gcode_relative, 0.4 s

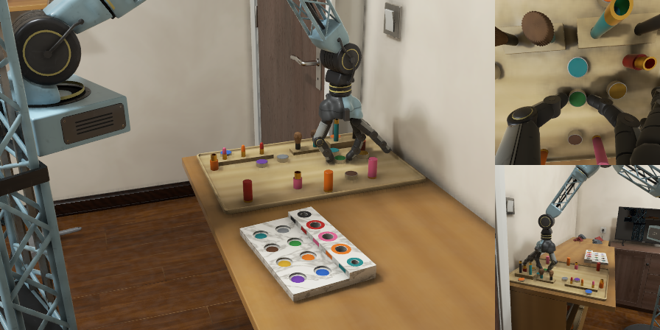R 774 -178 30, 2 -1 -100, 85 -52 2, 34, tips 0 -29 176, 30 125 156, 0 28 178, -30 125 156. Camera -385 -1217 690, 57 72 -41, 77 -64 -4

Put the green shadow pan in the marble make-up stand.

G91 G1 X0.0 Y0.3 Z0.3 A0.0 B0.0 C0.0 S13.9
M100 (thumb) 0.0 7.7 -2.7
M100 (index) 0.0 -7.1 5.5
M100 (middle) 0.0 -13.8 -4.7
M100 (ring) 0.0 -7.1 5.5
